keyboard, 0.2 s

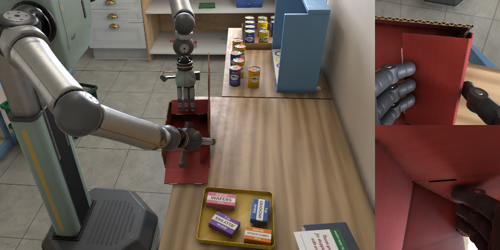R 15 805 1024, 46 59 67, -87 17 46, 50, tips 0 -37 145, 23 25 143, 0 30 147, -23 30 147. L -39 763 1205, 1 99 -11, 4 11 99, 54, tips 0 37 145, 23 -35 144, 0 -35 144, -23 -36 145. Base. Camera 1642, -3 58 81, 100 5 0

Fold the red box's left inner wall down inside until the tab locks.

R> d1 r7 w2 x3 L> d5 r12 s4 k1 l1 x15 thumb 0 -1 0 index 0 1 0
